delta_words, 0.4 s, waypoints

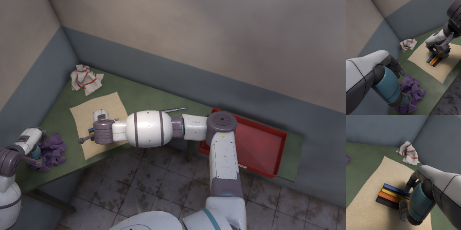R -322 1264 531, -4 100 0, -26 -1 96, 14, tips 24 34 133, 26 82 135, 8 55 92. L -510 1102 376, 0 100 0, 5 0 -100, 60, tips 21 -18 153, 30 -98 155, 6 -99 154. Base. Camera 1286, 0 90 43, 100 0 0

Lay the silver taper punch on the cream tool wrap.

R right 25 up 21 away 8 tipaway 0t501501500i500500500m500500500 L right 0t500499500m500500500 B500500500
